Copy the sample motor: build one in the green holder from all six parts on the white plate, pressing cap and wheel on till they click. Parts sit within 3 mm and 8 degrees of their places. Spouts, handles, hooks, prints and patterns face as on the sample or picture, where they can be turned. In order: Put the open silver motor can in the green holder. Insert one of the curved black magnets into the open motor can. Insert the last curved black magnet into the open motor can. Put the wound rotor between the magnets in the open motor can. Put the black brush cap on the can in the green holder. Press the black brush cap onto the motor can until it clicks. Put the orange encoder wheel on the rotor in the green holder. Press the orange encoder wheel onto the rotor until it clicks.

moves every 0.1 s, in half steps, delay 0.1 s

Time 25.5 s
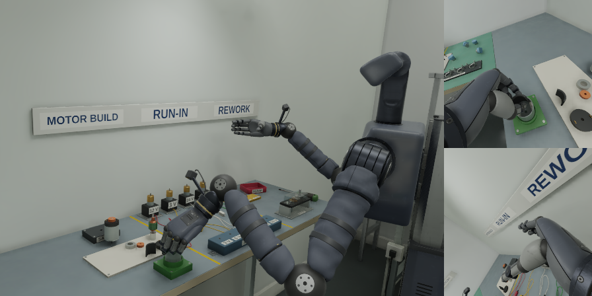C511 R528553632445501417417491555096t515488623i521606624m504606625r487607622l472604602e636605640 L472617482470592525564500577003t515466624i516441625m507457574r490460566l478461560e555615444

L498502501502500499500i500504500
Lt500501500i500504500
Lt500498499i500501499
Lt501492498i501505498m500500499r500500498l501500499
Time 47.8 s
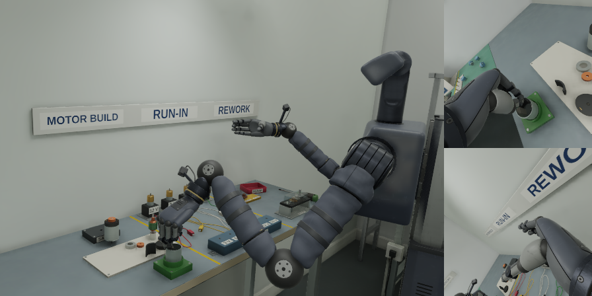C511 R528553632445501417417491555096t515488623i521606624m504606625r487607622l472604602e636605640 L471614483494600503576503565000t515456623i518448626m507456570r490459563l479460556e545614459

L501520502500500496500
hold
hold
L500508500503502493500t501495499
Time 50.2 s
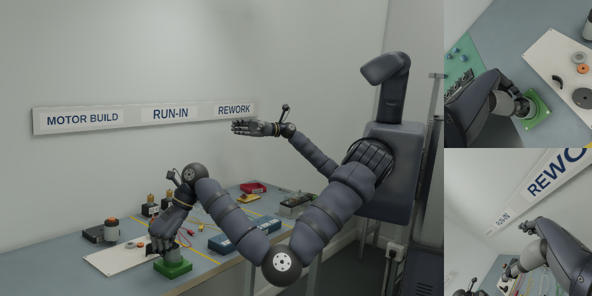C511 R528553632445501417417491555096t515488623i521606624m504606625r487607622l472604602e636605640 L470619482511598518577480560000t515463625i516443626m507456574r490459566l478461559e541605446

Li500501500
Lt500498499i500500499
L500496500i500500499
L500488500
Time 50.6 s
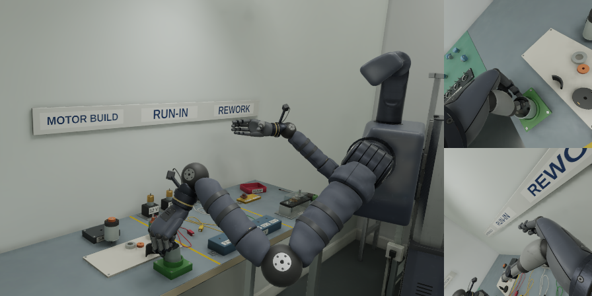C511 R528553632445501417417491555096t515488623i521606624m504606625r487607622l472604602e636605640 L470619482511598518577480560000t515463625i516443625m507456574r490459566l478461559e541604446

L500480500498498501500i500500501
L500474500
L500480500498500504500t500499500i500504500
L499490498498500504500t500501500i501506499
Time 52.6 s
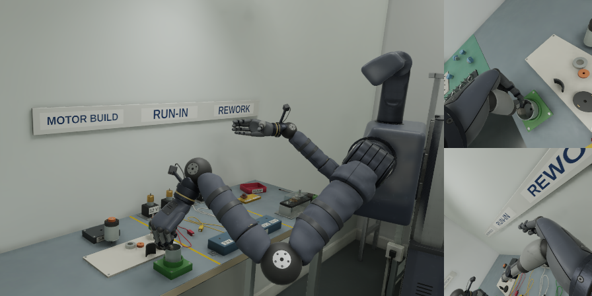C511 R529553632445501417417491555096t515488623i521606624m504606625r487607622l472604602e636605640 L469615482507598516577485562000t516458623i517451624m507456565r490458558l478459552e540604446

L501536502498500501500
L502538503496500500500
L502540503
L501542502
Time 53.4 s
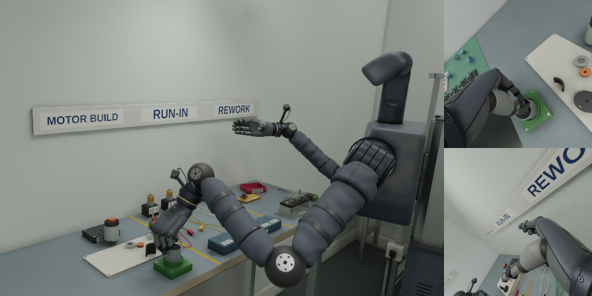C511 R529553632445500417417491555096t515488623i521606624m504606625r487607622l472604602e636605640 L470618482504599515577488563000t515460624i517447625m507456566r490458559l479460553e542605445

L498516501
L498506501
L499504498499490498500
L502502496499478498500
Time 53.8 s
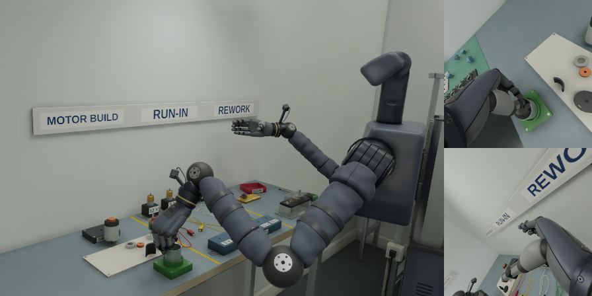C511 R528553632445501417417491555096t515488623i521606624m504606625r487607622l472604602e636605640 L470618482504599515575487565000t515461624i517448625m507456566r490458559l479460553e541605446

L505502497500472500500e493496509
L505504497500474500500e488476484
L502504496500484500500
Le495488491
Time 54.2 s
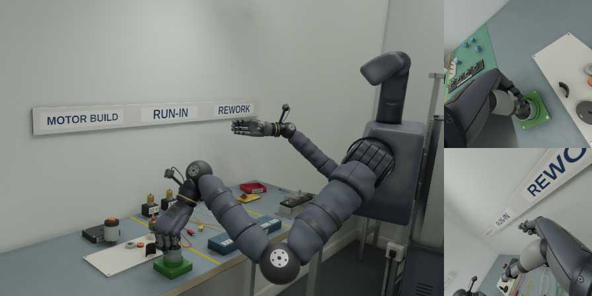C511 R528553632445501417417491555096t515488623i521606624m504606625r487607622l472604602e636605640 L470617481502599515563487577000t515460624i517448625m507456566r490458559l479460553e539602445

hold
hold
L500502500t501495498i501504498
L500500500499500498500t500498500i500502500e496492493
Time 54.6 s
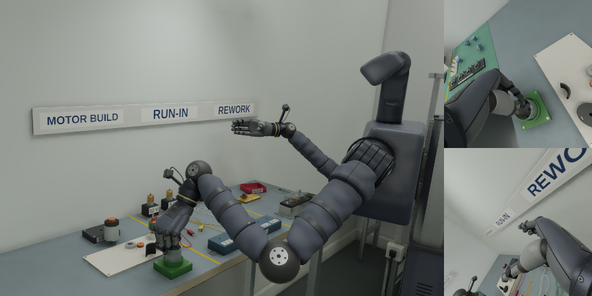C511 R528553632445501417417491555096t515488623i521606624m504606625r487607622l472604602e636605640 L471617481502599515562487577000t515460624i517447625m507456566r490458559l479460553e539602444

L500498500t500501500i500499500e494486490
L498492501e493482488
L498474504t500502500i500498500e484462477
L495458503499506503500t500504500i499497500e477444469
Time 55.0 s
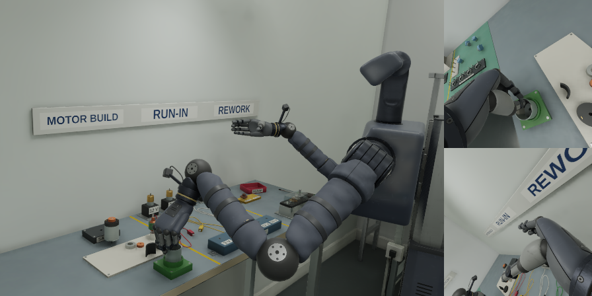C511 R528553632445501417417491555096t515488623i521606624m504606625r487607622l472604602e636605640 L470615482503599515562487577000t515462624i517446625m507456566r490458559l479460553e537596441

L487466505498520504500t500506500i499494500m500500502r500500502l500500502e485454474
L480484510497538502500i499494500r500500503l500501504
L474498515496552505500m500500502r500499503
L469504518497560507500m500500502r500500502l501501503
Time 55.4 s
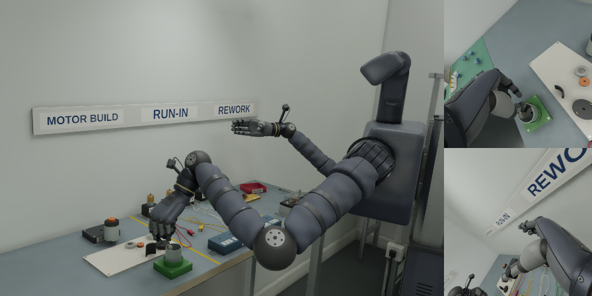C511 R528553632445501417417491555096t515488623i521606624m504606625r487607622l472604602e636605640 L466610484503599511580491559004t515467624i516440625m507456568r490458562l478460557e535589436

L466506518497562507500m500500502r500500502l500500502
L468508517495562508500i500499500m499500502l500500502
L468510517496562509500m499500502r500500502
L468510517499564510500m500500502r500501501
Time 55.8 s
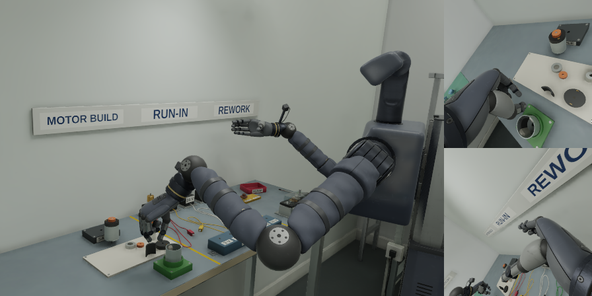C511 R528553632445501417417491555096t515488623i521606624m504606625r487607622l472604602e636605640 L459612488503600506599496516005t515467624i516439625m506456571r490458564l478461559e536587433

L468510517502564511500m500500502r500501501
L468512517502562511500m500500502r500501501
L468510517502562508500m500500502
L468508517502562508500r500501501
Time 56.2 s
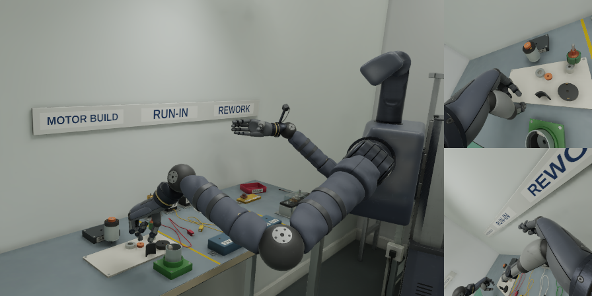C511 R528553632445501417417491555096t515488623i521606624m504606625r487607622l472604602e636605640 L452614491499600506595503469005t515468624i516438625m506456573r490459565l478461559e536586432

L472508515503554510500
L478506511504542507500
L487502505502524503500
L496500500501508502500
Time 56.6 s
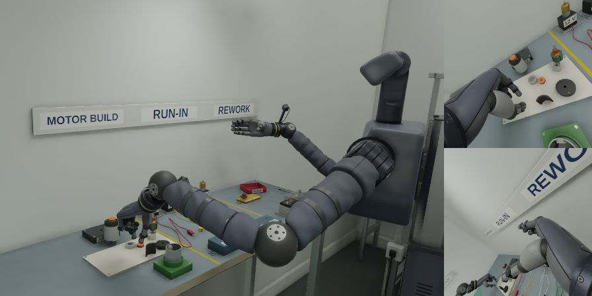C511 R528553632445501417417491555096t515488623i521606624m504606625r487607622l472604602e636605640 L447616494497600509580507441005t515468624i516438625m506456574r490460566l478461559e534586435

hold
hold
L513504513
L525512527
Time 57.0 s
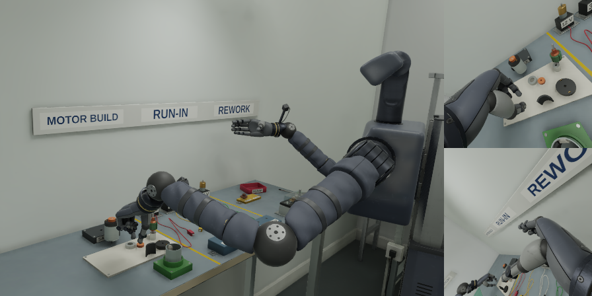C511 R528553632445501417417491555096t515488623i521606624m504606625r487607622l472604602e636605640 L448616495497600509580508441005t515468624i516438625m506456574r490460566l478461559e534586435

L532522534500498500500
L532528537
L522534524
L507532508t500496500i500504500
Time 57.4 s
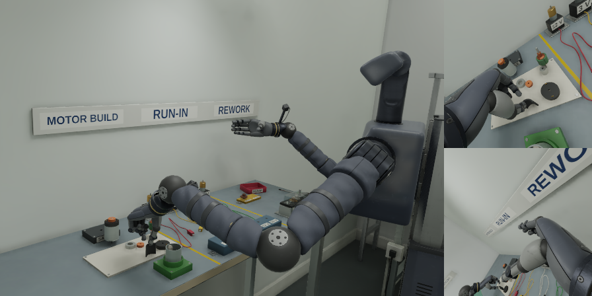C511 R528553632445501417417491555096t515488623i521606624m504606625r487607622l472604602e636605640 L454622502497600509581508441005t515468624i516438625m506456574r490460566l478461559e537590435

L500520500t500495500
L499508498i500505500
Lt500495500i501505500
Lt500496500i501505500
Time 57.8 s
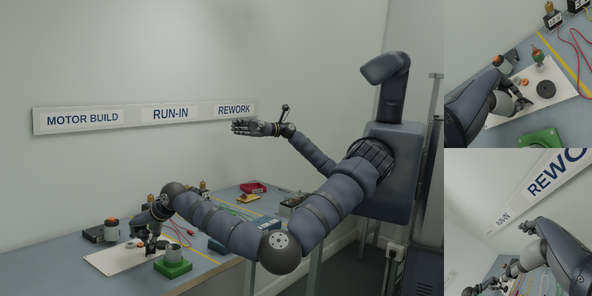C511 R528553632445501417417491555096t515488623i521606624m504606625r487607622l472604602e636605640 L454624502497600509581508441000t515462624i516444626m506456574r490460566l478461559e537590435

Lt500496500i501505500
Lt500498499i500503499
Lt501494497i501507497m500500499r500500499l501500499
Lt501489496i502511495m500500497r500500497l501500497
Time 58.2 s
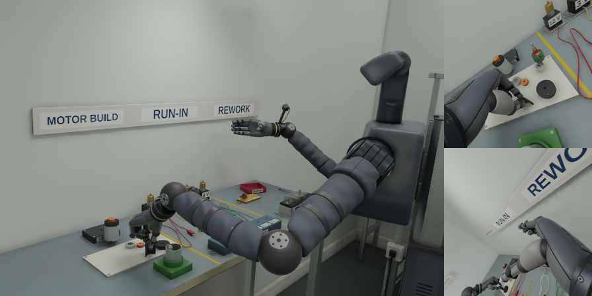C511 R528553632445501417417491555096t515488623i521606624m504606625r487607622l472604602e636605640 L454624502497600509581508441000t515461624i516446626m506456574r490460566l479461559e537590435

Lt501488496
Lm500500497r500500497
L501496502m500500497r500500497l501500498
L503480501500504500500m500500497l501499498
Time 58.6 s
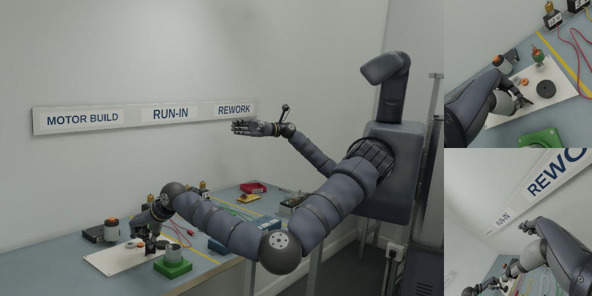C511 R528553632445501417417491555096t515488623i521606624m504606625r487607622l472604602e636605640 L454624502497600509581508441000t515460624i517446625m506456570r490460562l479461556e537590435

L505462497500514500500m500500497r500500497l500500498
L511454491500532500500m500500497r500500497l500500498
L516456488500550500500
L524460486500562500500m500500497r500499498l500499498
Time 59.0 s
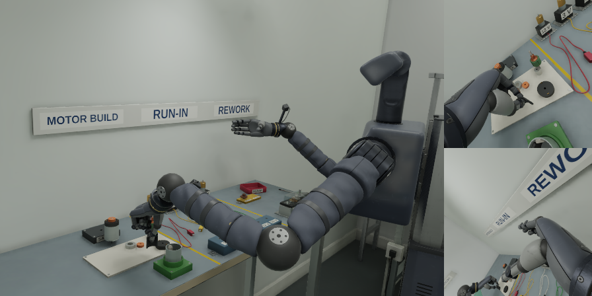C511 R528553632445501417417491555096t515488623i521606624m504606625r487607622l472604602e636605640 L456616500499600509565508425000t515460624i517446625m506456566r490460559l479460553e535586434

L531462482500566500500
L536466478500568500500
L538470477502570499500t502490496m500499498r499499499l500499499
L539476476501570497500
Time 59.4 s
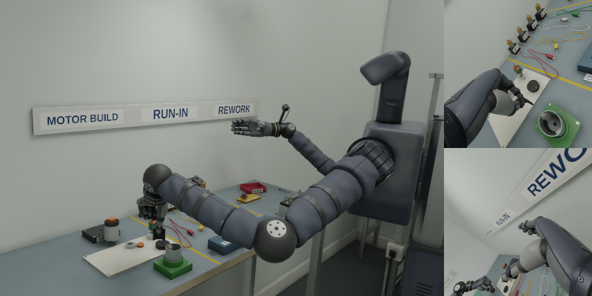C511 R528553632445501417417491555096t515488623i521606624m504606625r487607622l472604602e636605640 L464608496503600509520508402000t515460624i517446625m506456564r490459557l479459552e532582435

L541482475499568498500
L543488474499568498500t502490497r500499499
L543494474499566498500
L534508482499554498500
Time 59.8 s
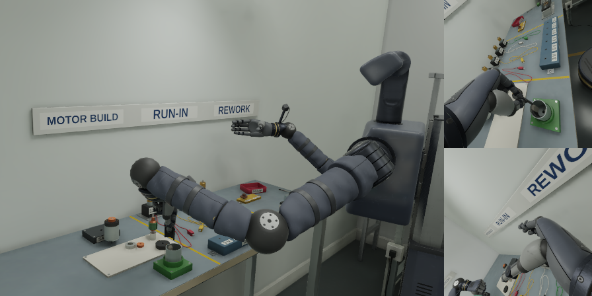C511 R528553632445501417417491555096t515488623i521606624m504606625r487607622l472604602e636605640 L473605490508599507470509405000t515460624i517446625m506455563r490458556l478459551e529580439

L522518489499540498500e492492510
L510516494497522499500
hold
hold
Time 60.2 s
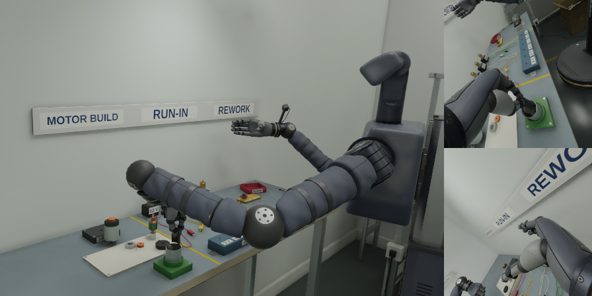C511 R528553632445501417417491555096t515488623i521606624m504606625r487607622l472604602e636605640 L476608488509600504452508412000t515460624i517446625m506455563r490458556l478459551e527579440

hold
L501506502497506499500t503486495i502513495r500499499
L503512501497510499500i502514494e494494506
L500512500507508491500t503485494e492490507
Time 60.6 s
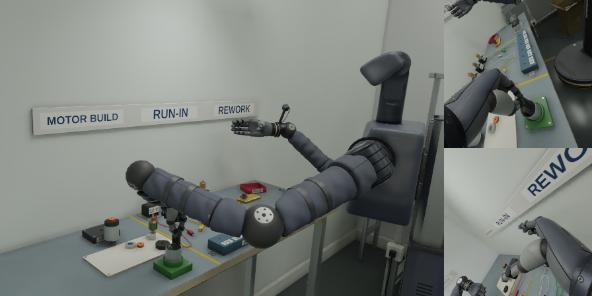C511 R528553632445501417417491555096t515488623i521606624m504606625r487607622l472604602e636605640 L476609489510600503449507414000t515460624i517446625m506455563r490457556l478459551e527578441

L498508497516504484500i502515494e490488511
L498506497516500484500e490492511
L499508498511500487500
L501510502502500496500
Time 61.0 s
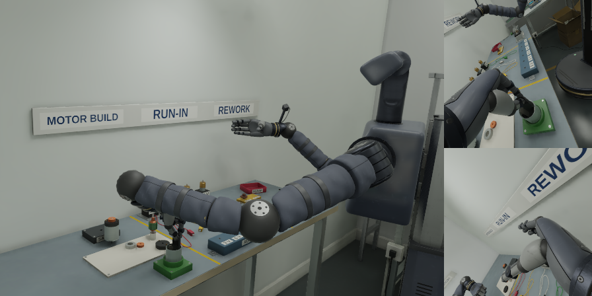C511 R528553632445501417417491555096t515488623i521606624m504606625r487607622l472604602e636605640 L476610488521597513449522416000t515459623i517445626m506455563r490457556l478459551e525577443

L501510502496498505500t503488495
L504510502492494510500
L504512502488490512500
L502510503489488509500
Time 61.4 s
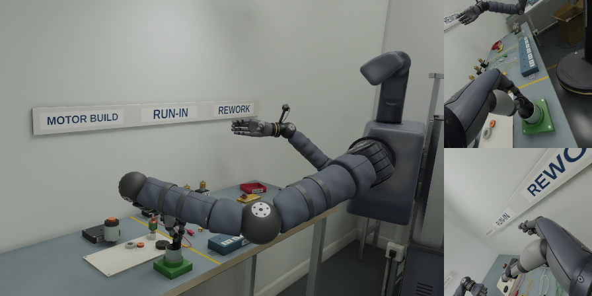C511 R528553632445501417417491555096t515488623i521606624m504606625r487607622l472604602e636605640 L477611489515599508452515414000t516459623i517445626m506455563r490457556l478459551e527577440

L501510502491486508500
hold
L500508500498496501500
hold
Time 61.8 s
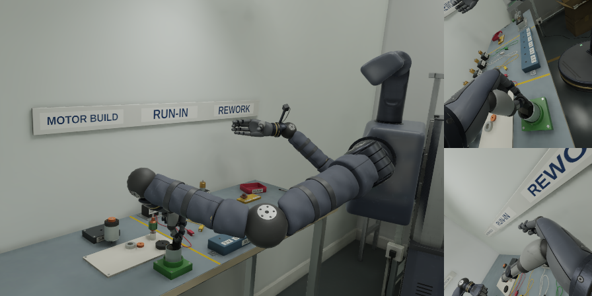C511 R528553632445501417417491555096t515488623i521606624m504606625r487607622l472604602e636605640 L477612489511599505457510410000t516458623i517445626m506455563r490457556l478459551e528577437

hold
hold
L497504495508506490500
L495502491519514482500
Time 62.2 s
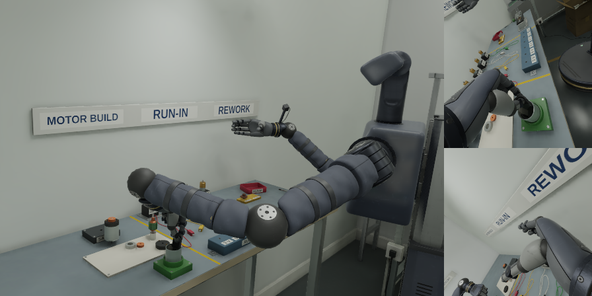C511 R528553632445501417417491555096t515488623i521606624m504606625r487607622l472604602e636605640 L477612489514599508456513411000t516458623i517445626m506455563r490457556l478459551e528577438

L494502490520514479500
L495504491516510481500t503489497i503517493
L497506495510506489500
L501510497502502499500
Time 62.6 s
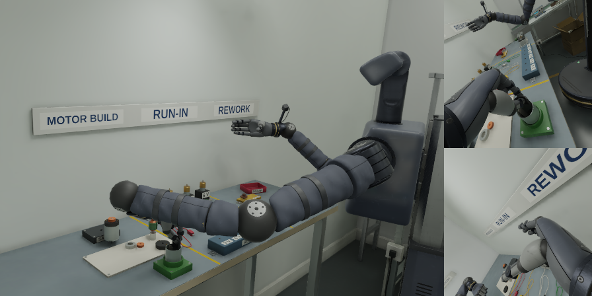C511 R528553632445501417417491555096t515488623i521606624m504606625r487607622l472604602e636605640 L476612488527594519452530418000t517458623i520445626m506455563r490457556l478459551e524578446

L503512501492500507500t501489496i499518492
L504512502488500512500
hold
Lt504489496i502517493
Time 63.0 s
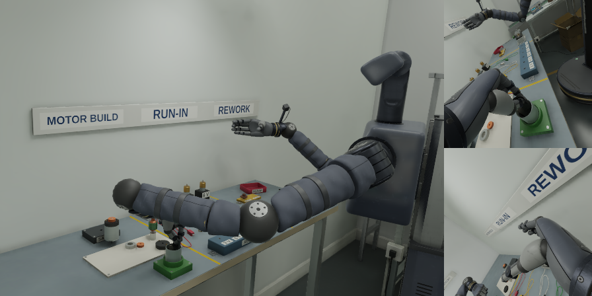C511 R528553632445501417417491555096t515488623i521606624m504606625r487607622l472604602e636605640 L477612488522597514450524417000t514458623i517445626m506455563r490457556l478459551e525578444

L498510501498500501500
hold
hold
L500504500495500503500t504491497i502512495
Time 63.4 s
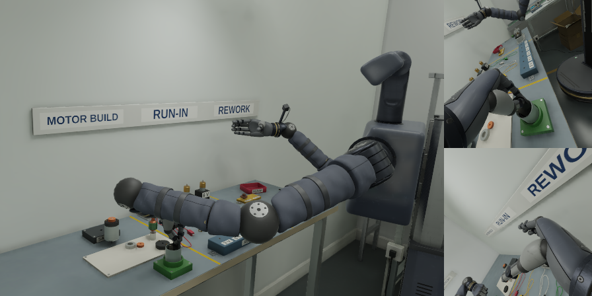C511 R528553632445501417417491555096t515488623i521606624m504606625r487607622l472604602e636605640 L476612488521597514450523417000t515459623i516445626m506455563r490457556l478459551e525578444

L500502500493500504500t502497499i501504499
L500502500492498507500t500501500i500499500e505494485
L501500502493500509500t500502500i500498500
L503496501493502509500t500503500i499497500
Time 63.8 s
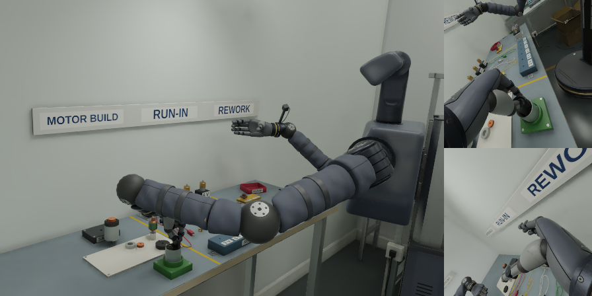C511 R528553632445501417417491555096t515488623i521606624m504606625r487607622l472604602e636605640 L476612488517598509449517416000t514460624i516443626m506455563r490457556l478459551e526577442

L503494501492504507500t500504500i499497500
L503484501488506512500
L505476504485508518500t501497501i501506500m500502512r500503510l501502508
L509476507482518520500t501497501i501506500
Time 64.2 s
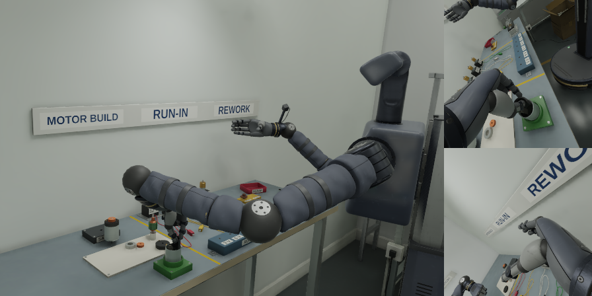C511 R528553632445501417417491555096t515488623i521606624m504606625r487607622l472604602e636605640 L477609488508600500444505417000t514463624i516442626m507456565r490458558l479459553e526575440

L512484509481524518500t500496500i501508499e497478495
L510494508486516515500t500498500i500504499e497476490
L505500504490506511500t500495498i501507498m500499499r500499500
L503502501t501490497i502511496m500500497r500500497l500500497
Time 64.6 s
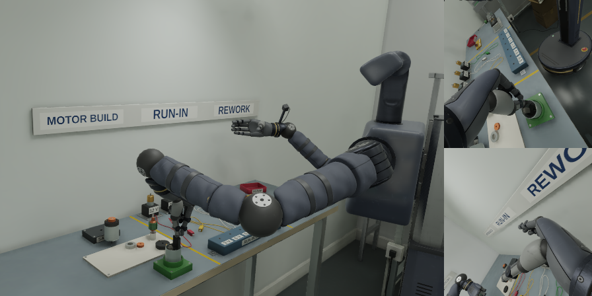C511 R528553632445501417417491555096t515488623i521606624m504606625r487607622l472604602e636605640 L478607489496599488435488425000t515460625i517448626m506457574r490460566l479461559e526571438

L502502499498500501500t501493498i501508498m500500497r500500497
Lt501496499i501505499m500500497r500500497
L500500500m500500497r500500497l500499498
Lm500500497r500499498
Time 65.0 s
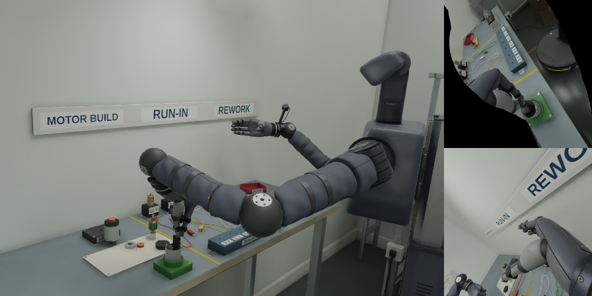C511 R528553632445501417417491555096t515488623i521606624m504606625r487607622l472604602e636605640 L478608489495599487435487425000t515460624i517449625m507456570r490460562l479460556e526571438

hold
hold
L497502499505492497500i500504498
L496504500508486493500t500496498
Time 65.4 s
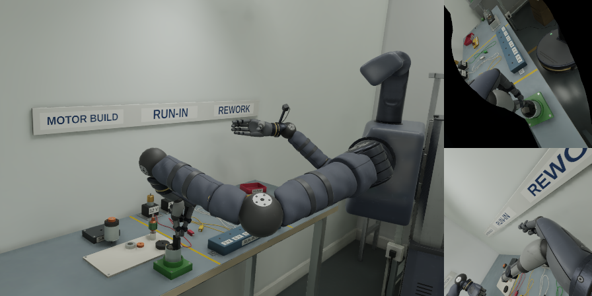C511 R528553632445501417417491555096t515488623i521606624m504606625r487607622l472604602e636605640 L478608489496599489437489424000t515460624i517449625m507457568r490459561l478460555e526571438

L497508499506490494500i501504499
L497512499i501504499
L498514501t500495498i501505498
L499518503498500501500t500495499i501506498
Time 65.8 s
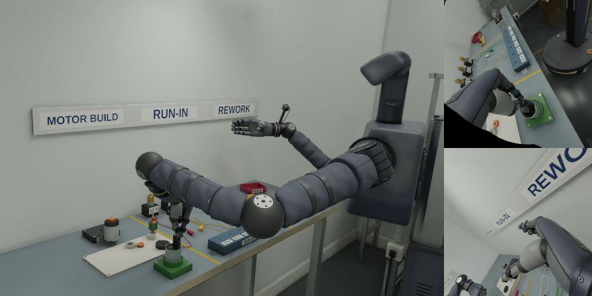C511 R528553632445501417417491555096t515488623i521606624m504606625r487607622l472604602e636605640 L478609489499600492440493420000t515459623i517451625m507457568r490459561l478460555e526572438

L498522501497500502500i501505498m500499499r500499499l501500499
L500526500495500503500
L500526500495500503500t501494498
L500524500495500503500
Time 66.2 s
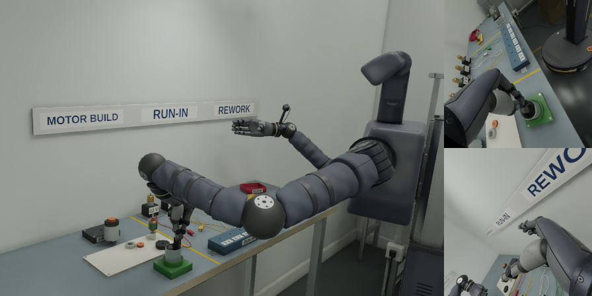C511 R528553632445501417417491555096t515488623i521606624m504606625r487607622l472604602e636605640 L478611490496599489440489421000t514461624i518453624m507456567r490458560l479459554e527573437

L500524500495500503500
L499524498
L499526498497500502500
L499526498497500502500
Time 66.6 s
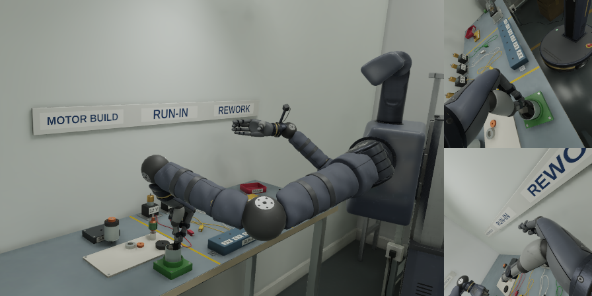C511 R528553632445501417417491555096t515488623i521606624m504606625r487607622l472604602e636605640 L478613490494599486441485421000t513462624i518456623m507456567r490458560l479460554e527573437

L499526498496500500500
Lt503489498i500501500m500500499
hold
Lt504487497
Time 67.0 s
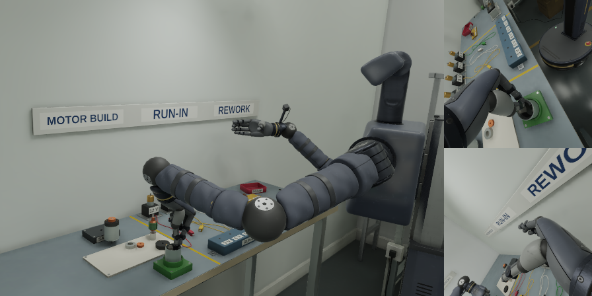C511 R528553632445501417417491555096t515488623i521606624m504606625r487607622l472604602e636605640 L478614490493599485441484421000t513463625i518456623m507456566r490458560l479460554e527574437

hold
L501510497500504500500i500502499
L502500496500512500500
L502494496499514498500t504487497i500504499
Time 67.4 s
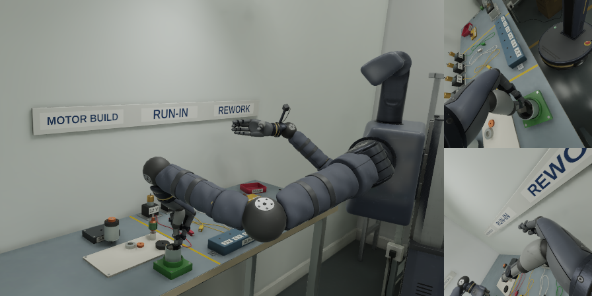C511 R528553632445501417417491555096t515488623i521606624m504606625r487607622l472604602e636605640 L478614490492599485438484423000t511462625i518454624m507456566r490458560l479460554e527573437

L503496501
L503504501t504494499i500499501m500500501
L501510502t505488497i501506498m500501502r500500501l500500501
L500516500
